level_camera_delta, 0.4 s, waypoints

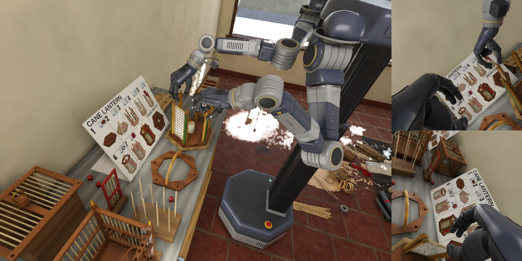R -24 469 763, -2 100 1, -84 -1 -54, 19, tips 15 30 124, 24 64 126, 7 64 125, -10 40 66, -22 39 59. L 60 398 559, -31 93 19, 81 37 -45, 31, tips 15 -24 124, 24 -70 126, 6 -70 125, -10 -40 66, -21 -39 59. Base. Camera 735, 6 65 76, 100 -9 0

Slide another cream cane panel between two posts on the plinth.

R500488500500500500501t500500500i500500500m500500500r500500500l500500500 L500500500500500500499t500500500i500501500r500499500l500500500
